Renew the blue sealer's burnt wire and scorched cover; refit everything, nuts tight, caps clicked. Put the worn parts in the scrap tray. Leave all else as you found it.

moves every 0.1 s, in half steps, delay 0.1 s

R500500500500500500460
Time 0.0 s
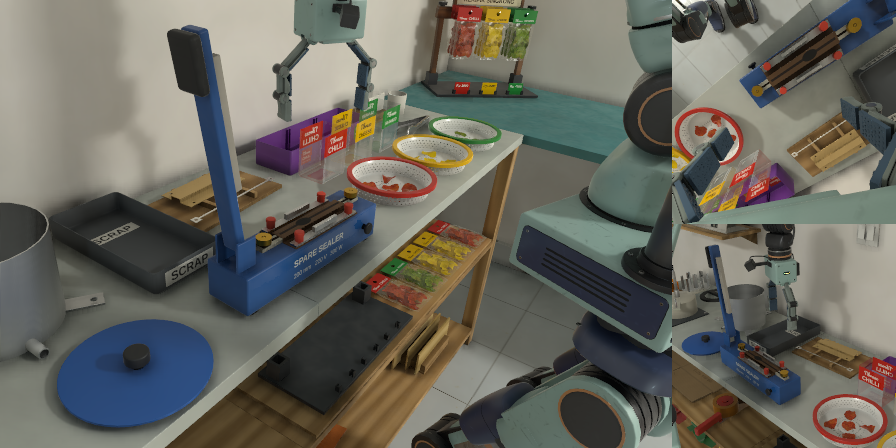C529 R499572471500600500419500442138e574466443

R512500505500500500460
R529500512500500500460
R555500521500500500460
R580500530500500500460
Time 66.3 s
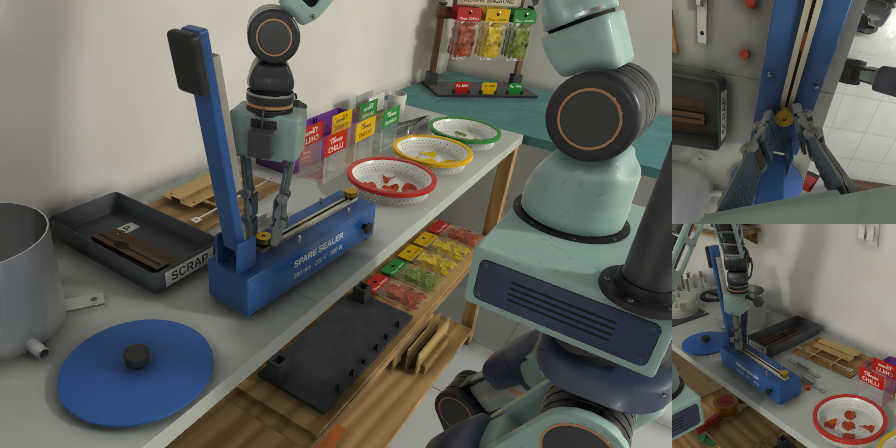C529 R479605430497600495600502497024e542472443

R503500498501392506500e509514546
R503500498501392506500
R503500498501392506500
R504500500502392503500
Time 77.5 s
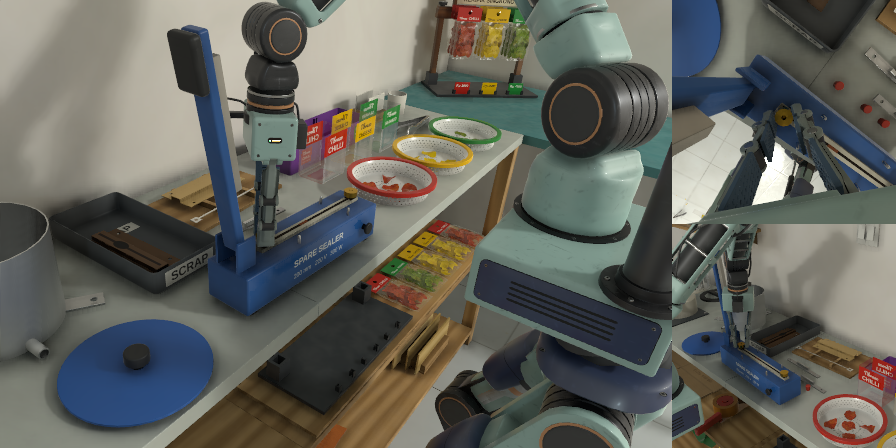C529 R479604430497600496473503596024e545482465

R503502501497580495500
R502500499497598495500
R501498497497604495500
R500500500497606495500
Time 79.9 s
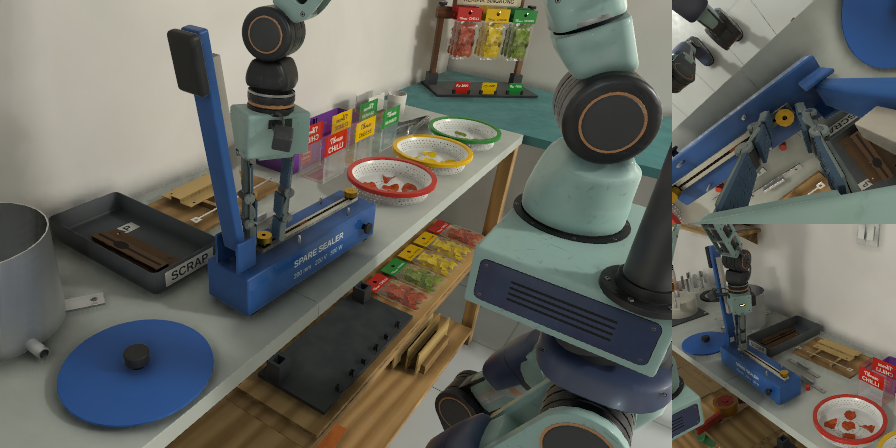C529 R480604430497600495413495452034e539468423

R500500500504436502500
R501500502505406504500
R501500502503396505500
R501500502502392503500
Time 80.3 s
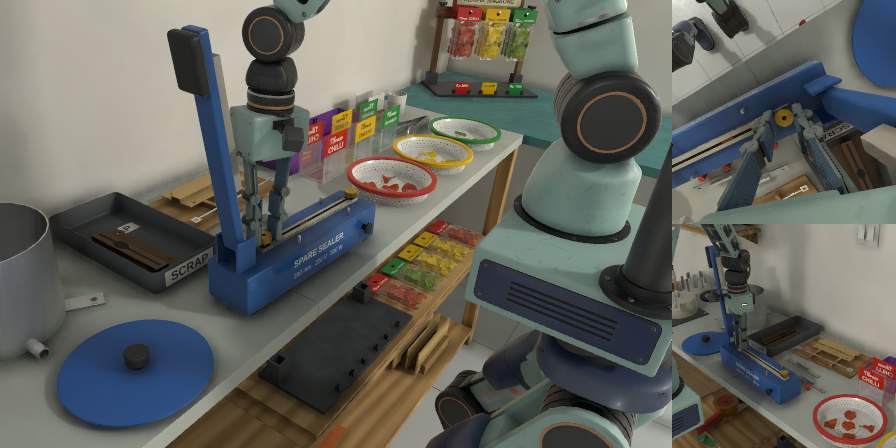C529 R480604430497600496434495425024e540468425

R500500500503392505500
R500500500503392505500
R500500500503390505500
R500500500503392505500
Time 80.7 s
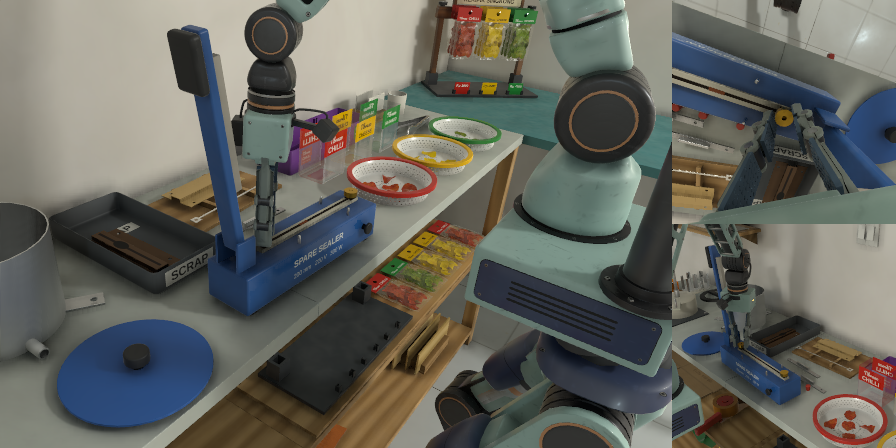C529 R480604430497600496510496401024e541469431

R500500500503392505500
R502500499503392505500
R502500499503392505500
R502500499503392505500
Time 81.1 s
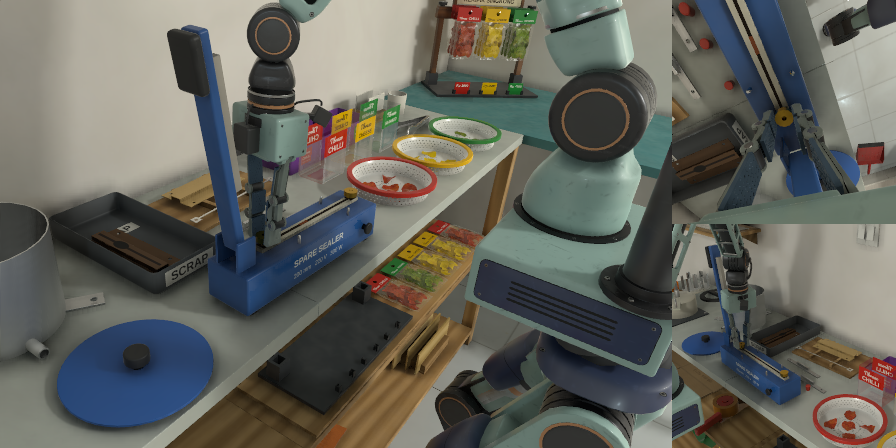C529 R479604430497600496573499432024e542470438

R502500499502392503500
R502500499502392503500
R502500499503392505500
R503500498503392505500
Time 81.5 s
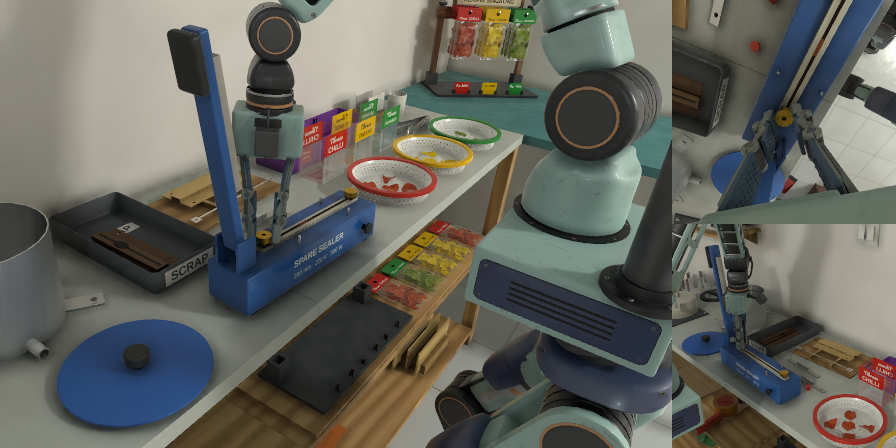C529 R479604430498600495598503518023e543472446

R503500498503392505500
R503500498501390506500
R504500500500392504500
R504500500502392503500
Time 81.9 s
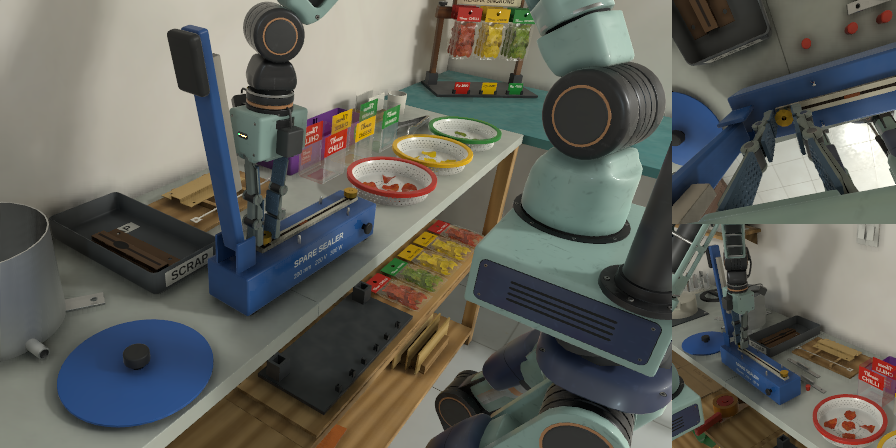C529 R479604430497600496553505585023e544475454

R504500500502396503500
R503500501502422503500
R503502501501452502500
R504500500500476500500e501512518
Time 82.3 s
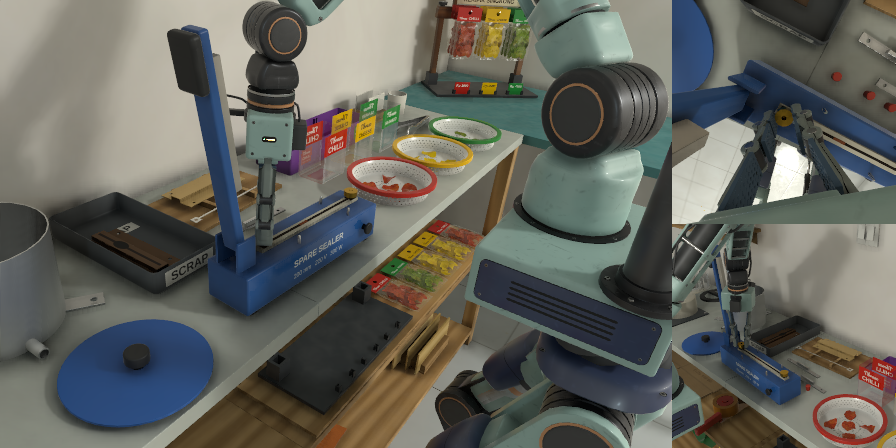C529 R479604430497600496489504599023e545480463

R503496501
hold
hold
Re499504503
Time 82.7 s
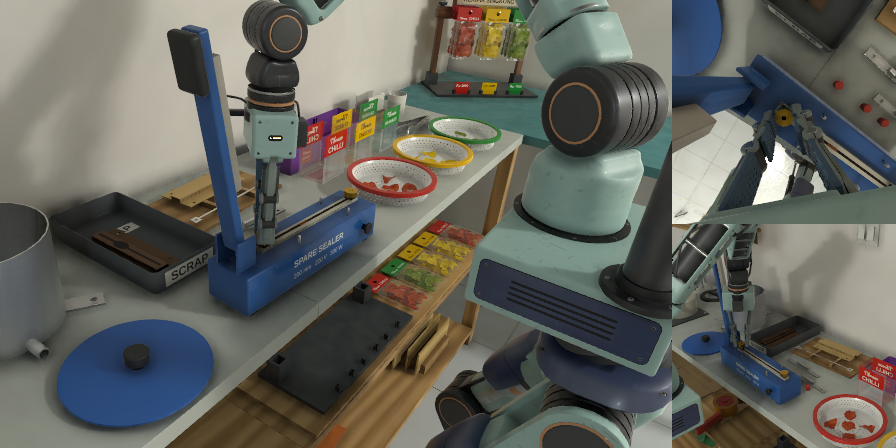C529 R479603430497600495473504596023e546482465

hold
hold
R501484502
R501468506502506499500e520498509
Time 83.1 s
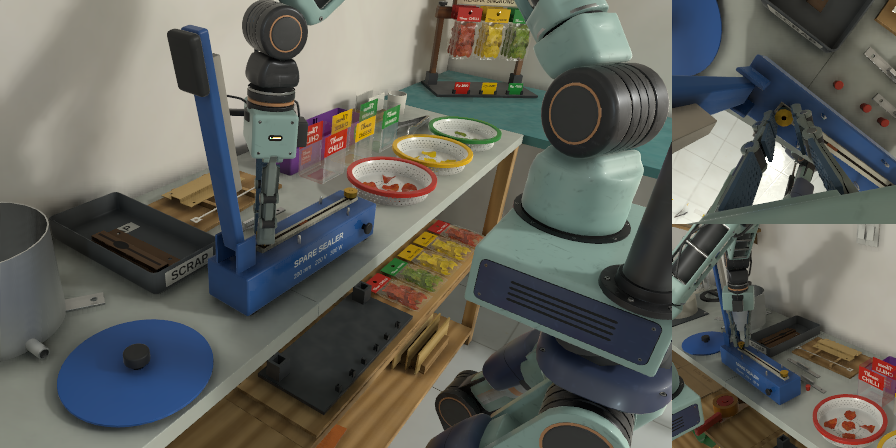C529 R479603430497600495473504596023e546482466

R500470519502538499500e520494506
R494484529500574500500
R491494531500596500500
R493500530501604497500e496468451
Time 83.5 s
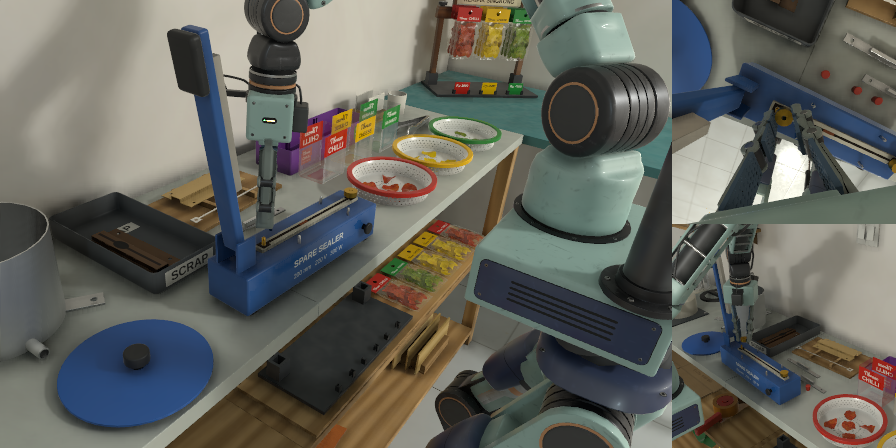C529 R479598433496600497493503600023e550480465

R494500532501608497500
R495498534502610499500
R495498534502610499500
R495500534502610499500
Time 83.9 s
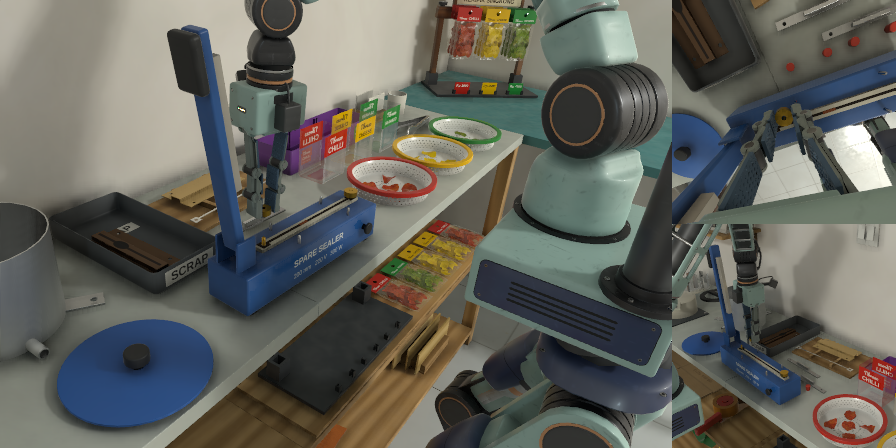C529 R478598441496600500574502567023e549474455

R495500534502610499500
R494500532500608500500
R494500532500610500500
R496502533500610500500
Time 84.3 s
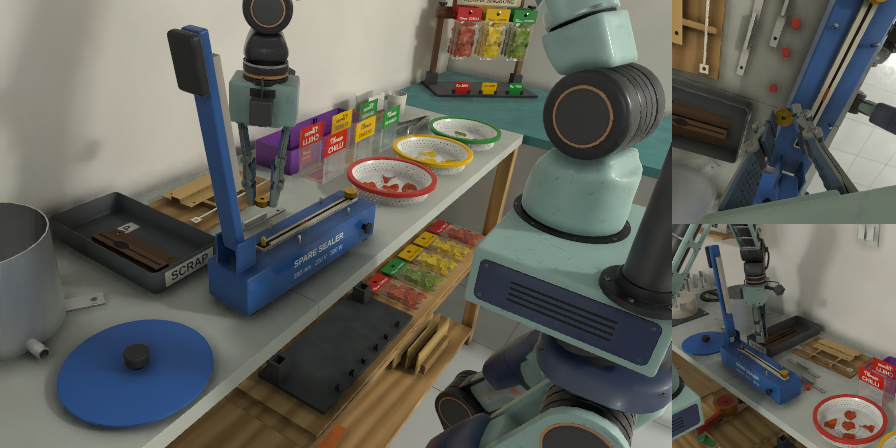C529 R476598448498600503599502490023e546472449

R496504533500612500500
R494508532500610500500
R494512529500608500500
R495516526498610501500
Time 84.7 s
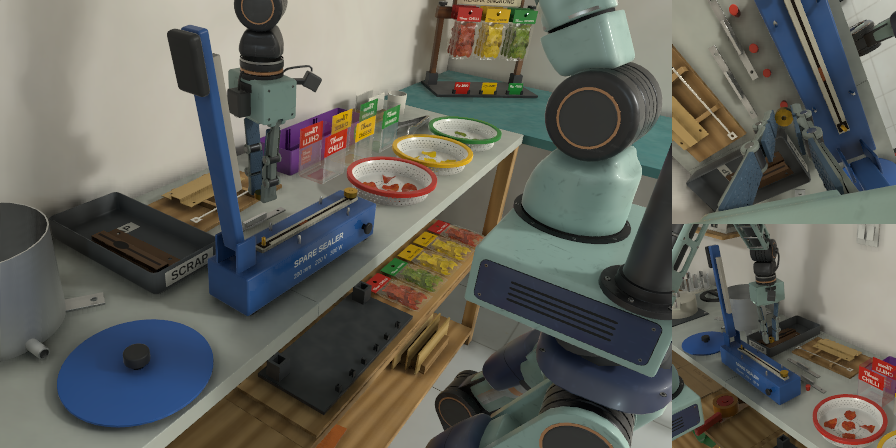C529 R475599455501600503559501419023e542473446

R496520524499610503500
R496524521501610502500
R498528515500610500500
R498530513501610502500
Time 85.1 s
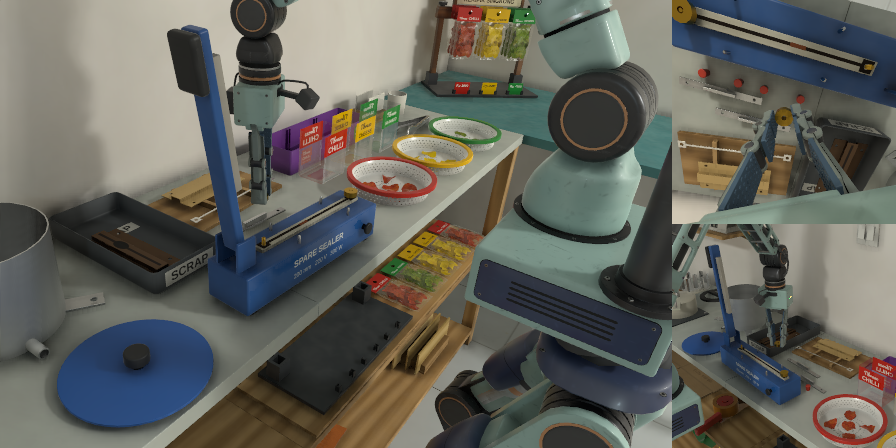C529 R474603461502600501479501402023e537475443

R498532508501610502500
R498532504501612502500
R499532503501612502500
R501532502501606502500
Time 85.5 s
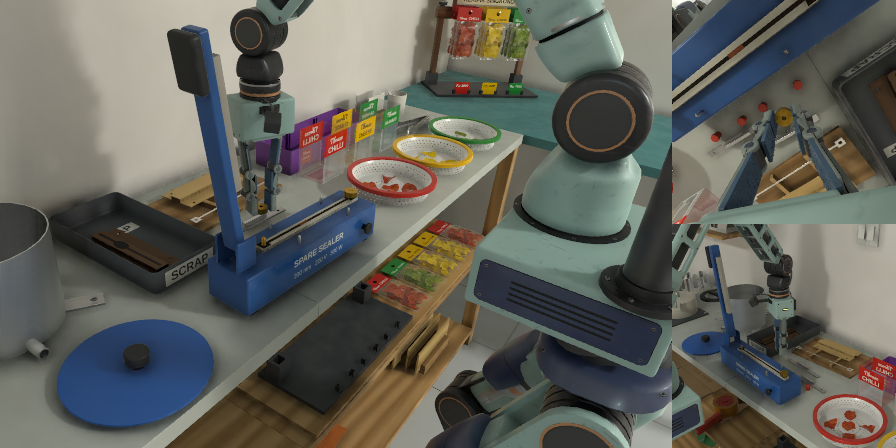C529 R474610463501600500413501451023e531478439

R500536500501592502500
R501538497500572500500
R502544499500540500500e476522503
R500544500e480524512
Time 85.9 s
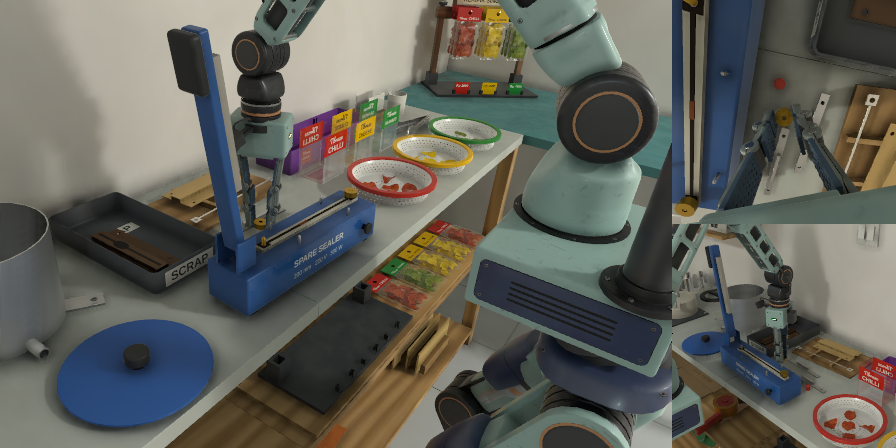C529 R474618463500600500402500518023e524482435

R498530501501502502500e487516510
R500512500500500500511
R502502499500500500500
hold
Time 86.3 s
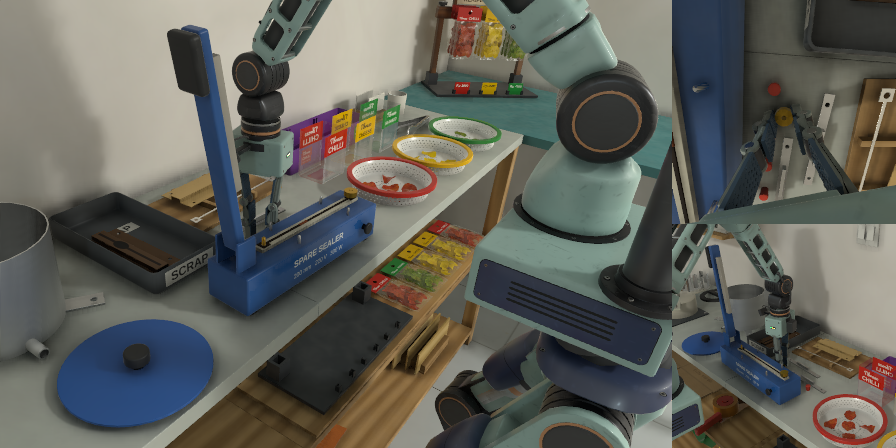C529 R474625463500600500403500524023e521485437

hold
hold
R500500500
hold
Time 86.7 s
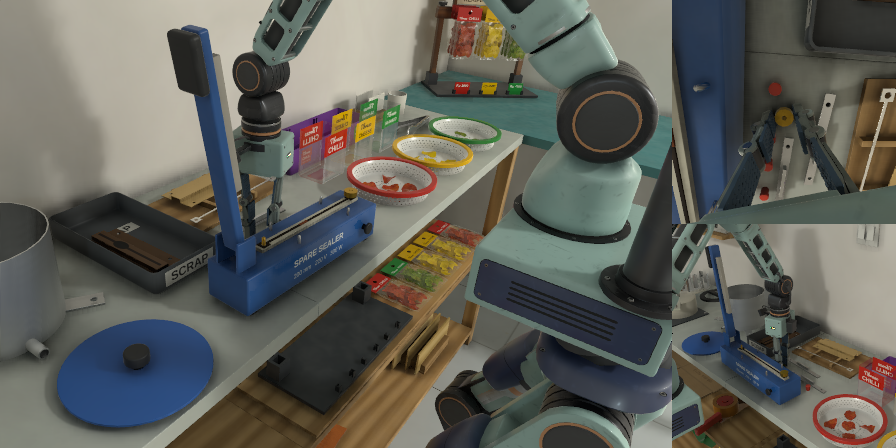C529 R474625463500600500403500524032e521485437

hold
hold
hold
R500482500
R500462500500504500500
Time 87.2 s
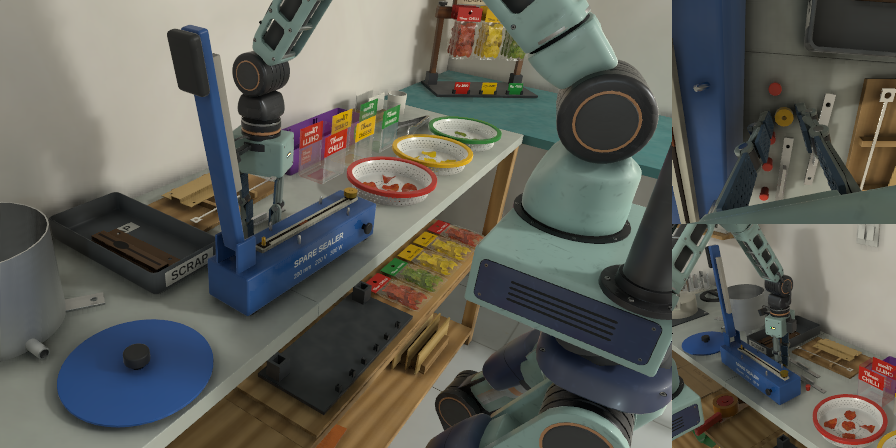C529 R474625463500600500403500524034e521485437

R500438500500528500500
R502424499500558500500
R508416502500580500500
R519420505499592498500
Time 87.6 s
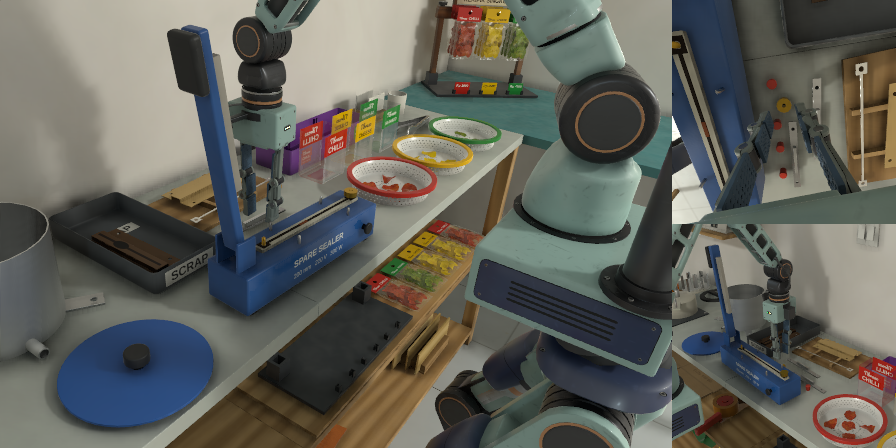C529 R474610463500600500415500552034e527479432

R541438513499596498500
R559458520499598498500
R573478524500598500500
R581492526500600500500
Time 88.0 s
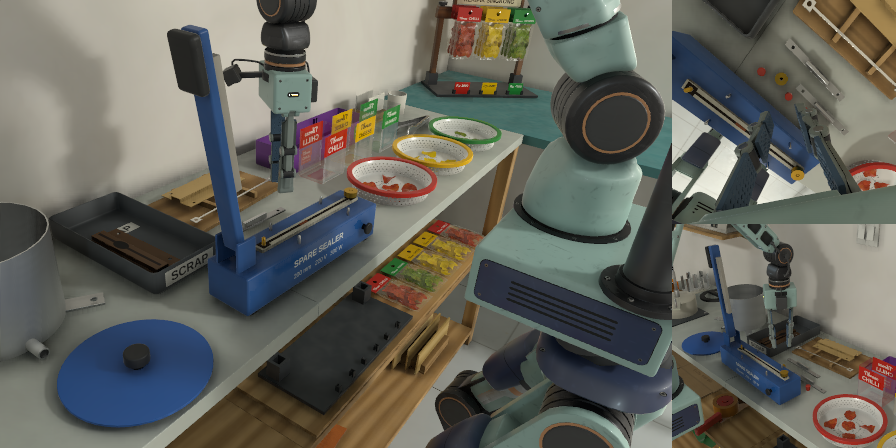C529 R484598466500600500472500596034e535471425

R583500524499598498500
R584502526501598497500
R578502525501594497500
R572502522499586498500
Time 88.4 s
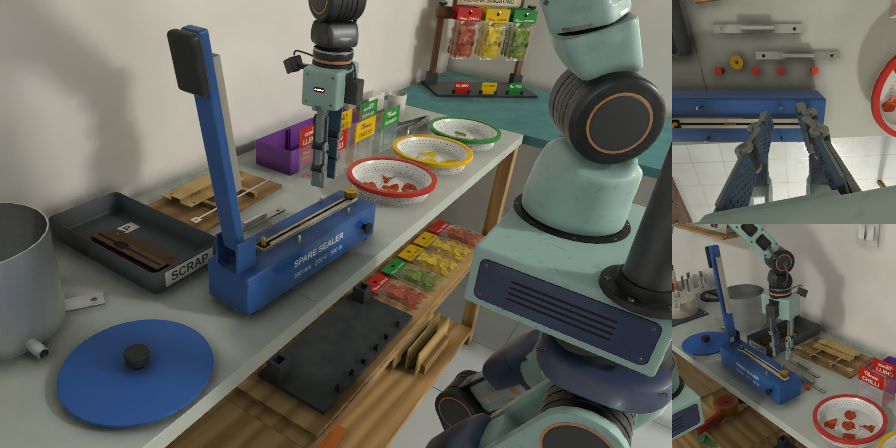C529 R503598472500600500544500590034e542467422

R555504518499562498500
R534506510501532497500e494502490
R515504505502512499500e490504487
Re494502494
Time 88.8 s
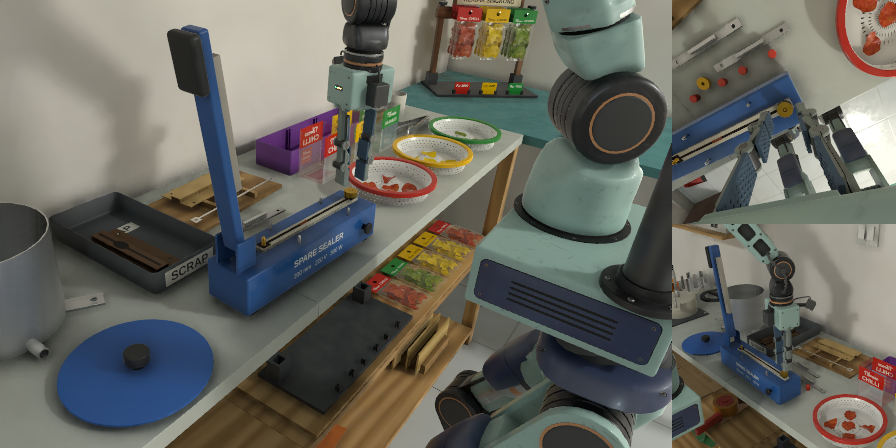C529 R513598475500600500576500565034e543466421

hold
R498500501499500498500
hold
R500500500
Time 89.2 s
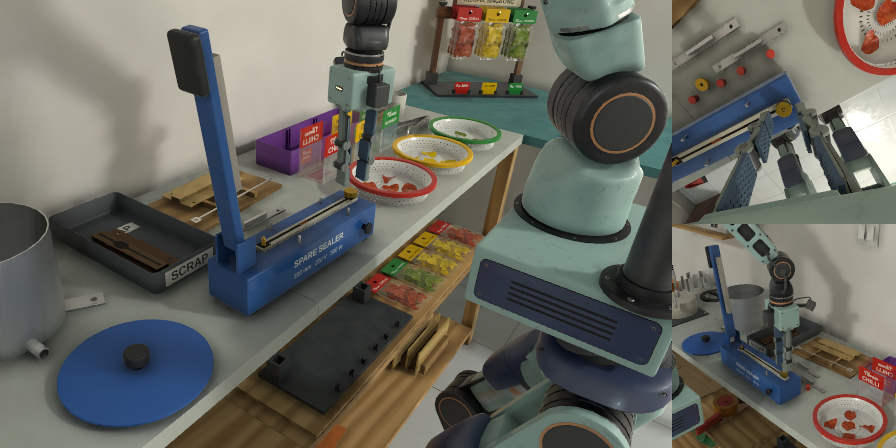C529 R513598475500600500576500565034e542466421

R502502499
R500512500
R498522501
R497528502
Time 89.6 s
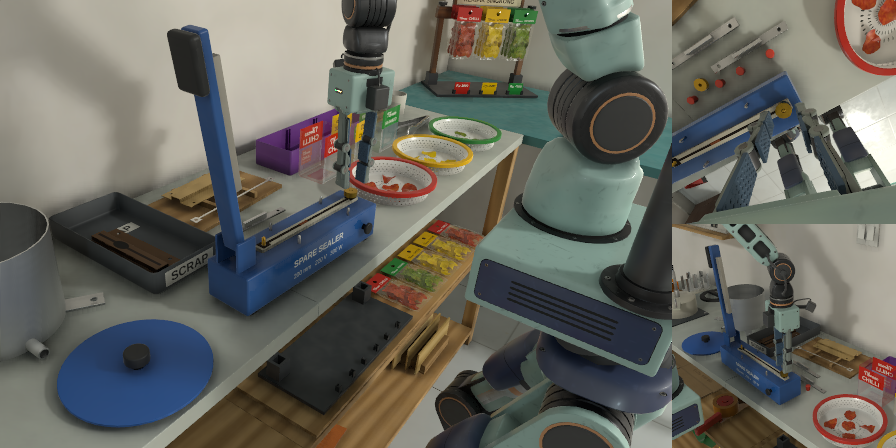C529 R513600475500600500576500565034e541467421

R498528501
R500520500
hold
R500502500
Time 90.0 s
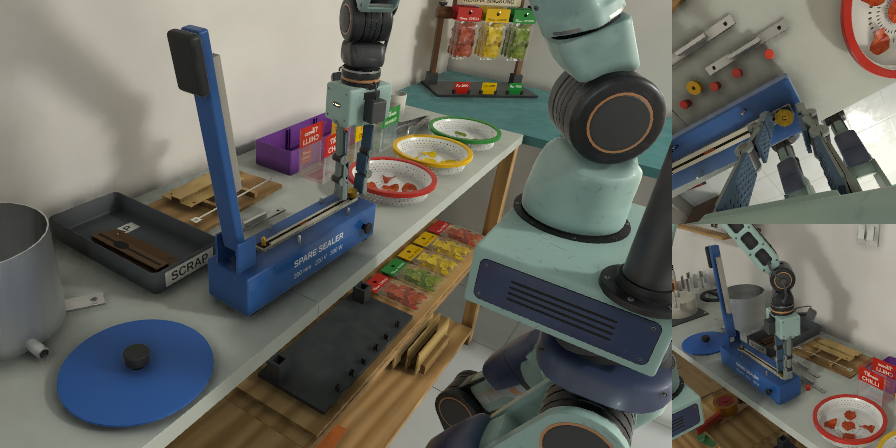C529 R513605475501600499576500565034e537469423

R500500500501500502482
hold
hold
hold
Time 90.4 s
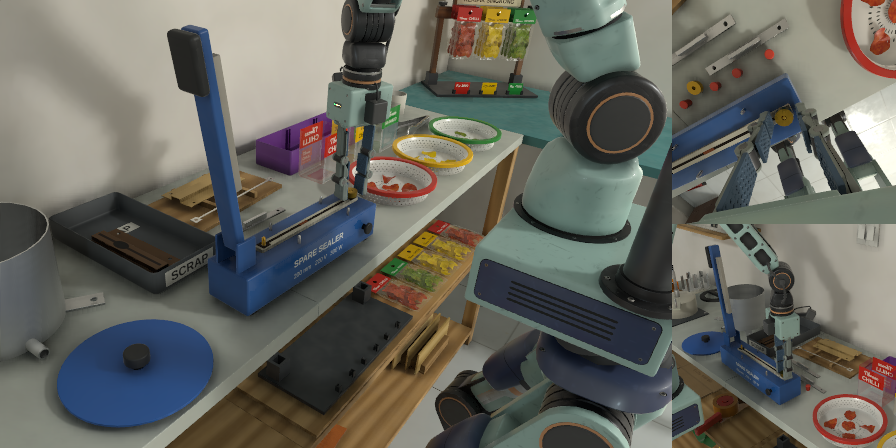C529 R513605475500600500576500565034e538469423

hold
hold
hold
hold
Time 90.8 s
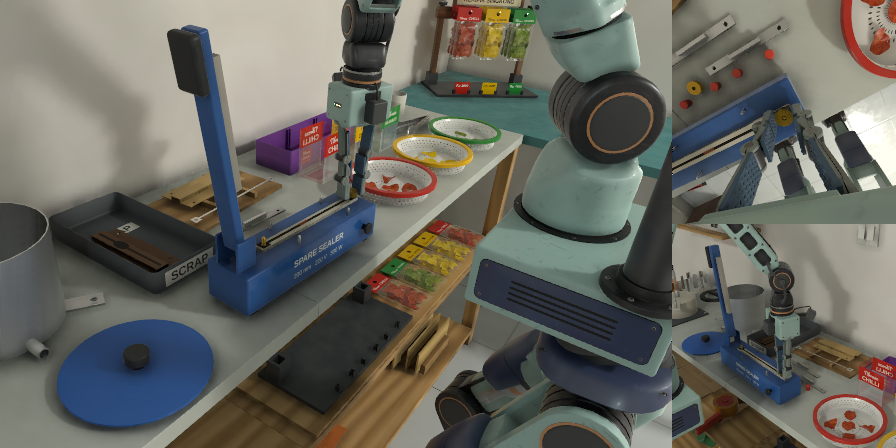C529 R513605475500600500576500565023e538469423

hold
R498500501500500500504
hold
hold
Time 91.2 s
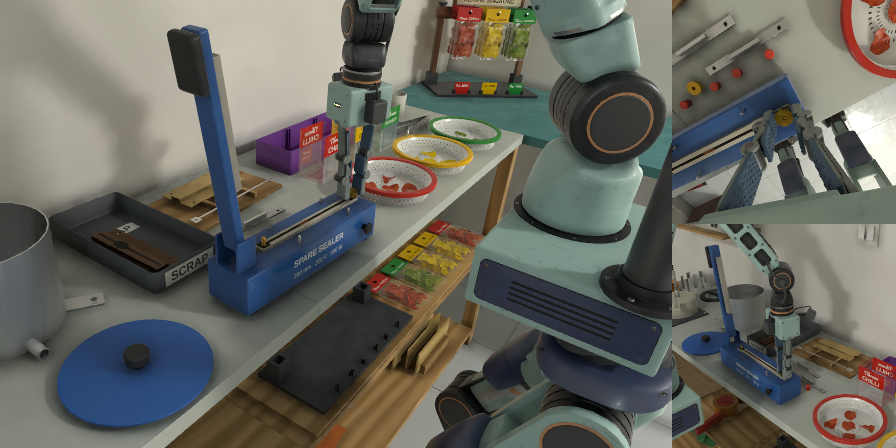C529 R513605475500600500576500565023e538469423

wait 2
R500500500502462499500
R500500500502422499500
R500500500500400500500
R500500500500394500500
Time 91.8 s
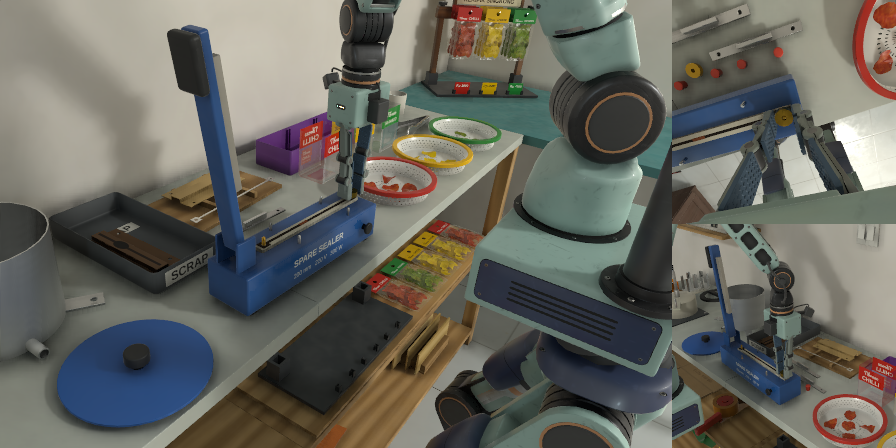C529 R513605475501600500555499584023e539468425

R500500500500394500500
R500500500498394501500
R500500500498394501500
R500500500500394500500
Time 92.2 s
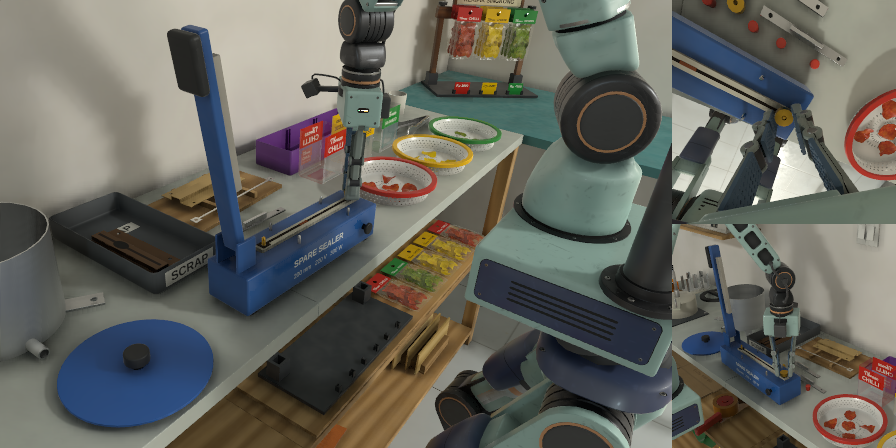C529 R513605475501600501487499599023e544467430

R500500500500392500500
R500500500500392500500
R498500501500392500500
R498500501500394500500
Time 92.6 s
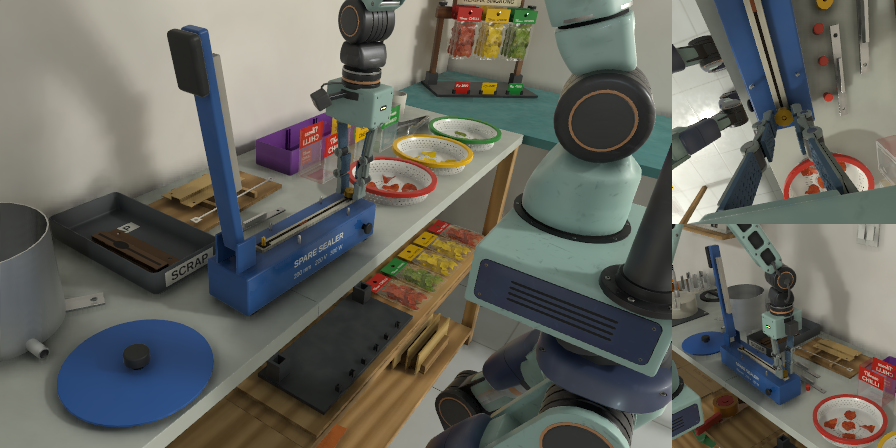C529 R513605475500600500413500550023e548466434

R498500501500394500500
R498500501500394500500
R500500500500394500500
R500498500500392500500
